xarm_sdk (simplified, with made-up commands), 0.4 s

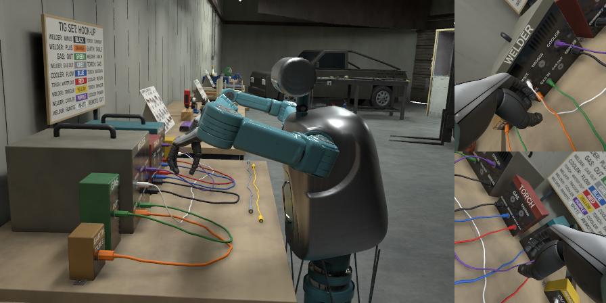R 496 -484 972, 11 -6 -99, 93 37 8, 29, tips 15 25 125, 24 69 125, 7 69 125. L 489 106 982, 5 16 -99, -100 0 -5, 29, tips 15 -25 124, 24 -69 126, 6 -69 126. Base. Camera 313 1412 1324, 3 -98 -21, -100 -4 3
right.set_servo_cartesian([495.9, -483.8, 971.8, 175.4, 5.5, 111.1])
right.set_gripper_position(259)
right.move_thumb(15.2, 24.7, 124.5)
right.move_index(23.9, 68.6, 125.5)
right.move_middle(6.6, 69.3, 125.0)
left.set_servo_cartesian([489.3, 106.4, 982.4, -177.1, 9.5, -89.5])
left.set_gripper_position(261)
left.move_thumb(15.4, -24.6, 124.3)
left.move_index(23.9, -69.4, 125.8)
left.move_middle(6.4, -68.7, 125.8)
base.move(0.0, 0.0, 0.0)

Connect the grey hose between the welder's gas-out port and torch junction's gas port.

right.set_servo_cartesian([493.8, -584.0, 978.9, 177.3, 6.6, 97.4])
right.set_gripper_position(262)
right.move_thumb(15.0, 24.5, 124.5)
right.move_middle(6.6, 69.4, 124.9)
left.set_servo_cartesian([489.3, 106.5, 982.4, -177.1, 9.5, -89.5])
left.set_gripper_position(262)
left.move_thumb(16.0, -24.4, 124.2)
left.move_middle(6.4, -68.8, 125.7)
base.move(-0.1, 0.0, 0.0)
